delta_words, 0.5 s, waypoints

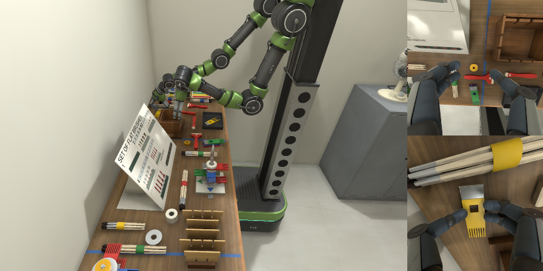R -265 801 1375, 0 100 0, 99 0 -13, 25, tips 0 -21 129, 12 21 131, -12 21 131. L -107 611 1036, -16 99 -3, 7 4 100, 53, tips 0 35 145, 12 -34 147, -12 -35 146. Base. Camera 808, 2 59 81, 100 -4 0

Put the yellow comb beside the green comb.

R up 4 close 15t500510495i500492496m500492497 L right 0 tipaway 0 open 1t500500500i500499500m500500500 B500500500
